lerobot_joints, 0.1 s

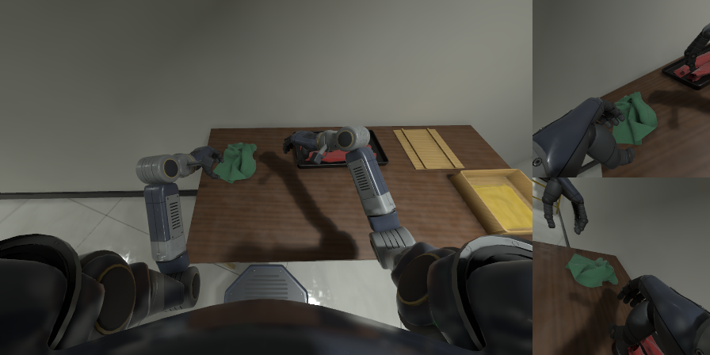R joints 39 35 -51 93 53 -71 -24, 535 -100 152, 9 20 -98, 70 69 20, 46, tips 15 16 124, 21 77 125, 4 78 125, -13 78 122, -27 80 110. L joints 17 9 -10 117 21 -83 2, 472 170 158, 10 -29 -95, -99 2 -11, 50, tips 15 -14 124, 21 -80 126, 4 -79 125, -12 -80 121, -27 -82 110. Torso joints 645. Base. Head 0 57. Camera 103 0 673, 54 0 -84, 0 -100 0
{"right_j1.pos": 39.5, "right_j2.pos": 35.1, "right_j3.pos": -51.3, "right_j4.pos": 93.1, "right_j5.pos": 53.2, "right_j6.pos": -70.6, "right_j7.pos": -23.5, "right_grip.pos": 48, "right_thumb_x.pos": 14.7, "right_thumb_y.pos": 16.5, "right_thumb_z.pos": 124.2, "right_index_x.pos": 21.1, "right_index_y.pos": 77.3, "right_index_z.pos": 125.5, "right_middle_x.pos": 4.1, "right_middle_y.pos": 77.6, "right_middle_z.pos": 125.5, "right_ring_x.pos": -12.7, "right_ring_y.pos": 77.5, "right_ring_z.pos": 121.7, "right_little_x.pos": -27.1, "right_little_y.pos": 79.6, "right_little_z.pos": 109.5, "left_j1.pos": 17.1, "left_j2.pos": 9.3, "left_j3.pos": -9.6, "left_j4.pos": 116.8, "left_j5.pos": 20.8, "left_j6.pos": -83.1, "left_j7.pos": 2.2, "left_grip.pos": 53, "left_thumb_x.pos": 14.9, "left_thumb_y.pos": -13.9, "left_thumb_z.pos": 124.3, "left_index_x.pos": 21.4, "left_index_y.pos": -79.5, "left_index_z.pos": 125.5, "left_middle_x.pos": 3.9, "left_middle_y.pos": -79.3, "left_middle_z.pos": 125.5, "left_ring_x.pos": -12.3, "left_ring_y.pos": -80.1, "left_ring_z.pos": 121.4, "left_little_x.pos": -27.3, "left_little_y.pos": -82.1, "left_little_z.pos": 109.6, "t1.pos": 645.2, "forward.pos": 0.0, "left.pos": 0.0, "turn_left.pos": 0.0, "pan.pos": 0.1, "tilt.pos": 57.2}

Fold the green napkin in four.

{"right_j1.pos": 32.5, "right_j2.pos": 41.3, "right_j3.pos": -52.0, "right_j4.pos": 85.1, "right_j5.pos": 56.3, "right_j6.pos": -71.2, "right_j7.pos": -26.5, "right_grip.pos": 46, "right_thumb_x.pos": 14.9, "right_thumb_y.pos": 17.0, "right_thumb_z.pos": 124.3, "right_index_x.pos": 21.0, "right_index_y.pos": 76.8, "right_index_z.pos": 125.5, "right_middle_x.pos": 4.2, "right_middle_y.pos": 77.3, "right_middle_z.pos": 125.4, "right_ring_x.pos": -12.7, "right_ring_y.pos": 77.3, "right_ring_z.pos": 121.7, "right_little_x.pos": -27.2, "right_little_y.pos": 79.7, "right_little_z.pos": 109.5, "left_j1.pos": 15.4, "left_j2.pos": 10.8, "left_j3.pos": -10.7, "left_j4.pos": 112.4, "left_j5.pos": 14.6, "left_j6.pos": -80.5, "left_j7.pos": 5.9, "left_grip.pos": 51, "left_thumb_x.pos": 14.9, "left_thumb_y.pos": -14.8, "left_thumb_z.pos": 124.3, "left_index_x.pos": 21.4, "left_index_y.pos": -78.7, "left_index_z.pos": 125.5, "left_middle_x.pos": 3.9, "left_middle_y.pos": -79.7, "left_middle_z.pos": 125.5, "left_ring_x.pos": -12.3, "left_ring_y.pos": -78.1, "left_ring_z.pos": 121.4, "left_little_x.pos": -27.3, "left_little_y.pos": -80.0, "left_little_z.pos": 109.6, "t1.pos": 645.2, "forward.pos": 0.0, "left.pos": -0.3, "turn_left.pos": 0.0, "pan.pos": 0.1, "tilt.pos": 57.2}
